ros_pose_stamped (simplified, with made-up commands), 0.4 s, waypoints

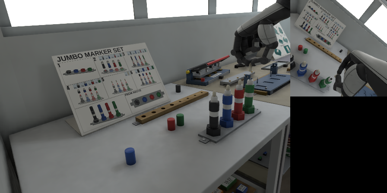R 511 -32 1018, 0 0 -100, 99 17 0, 0, tips 24 53 154, 26 77 157, 9 64 89, -14 60 79, -31 60 72. Base. Camera 60 553 1167, 87 -37 -32, -42 -90 -10
pose: {position: {x: 0.5105, y: -0.0318, z: 1.0182}, orientation: {x: 0.645, y: 0.764, z: 0.001, w: 0.001}}
gripper: {position: 0.0000}
thumb: {thumb_x: 0.0244, thumb_y: 0.0534, thumb_z: 0.1543}
index: {index_x: 0.0261, index_y: 0.0772, index_z: 0.1568}
middle: {middle_x: 0.0093, middle_y: 0.0641, middle_z: 0.0887}
ring: {ring_x: -0.0140, ring_y: 0.0605, ring_z: 0.0793}
little: {little_x: -0.0312, little_y: 0.0597, little_z: 0.0720}
base: {forward: 0.0000, left: 0.0000, turn_left: 0.000}

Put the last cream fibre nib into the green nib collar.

pose: {position: {x: 0.5097, y: -0.0307, z: 1.0118}, orientation: {x: 0.645, y: 0.764, z: -0.001, w: 0.000}}
thumb: {thumb_x: 0.0254, thumb_y: 0.0604, thumb_z: 0.1511}
index: {index_x: 0.0271, index_y: 0.0705, index_z: 0.1535}
middle: {middle_x: 0.0093, middle_y: 0.0642, middle_z: 0.0887}
ring: {ring_x: -0.0141, ring_y: 0.0608, ring_z: 0.0789}
little: {little_x: -0.0304, little_y: 0.0591, little_z: 0.0723}
base: {forward: 0.0001, left: 0.0001, turn_left: 0.000}
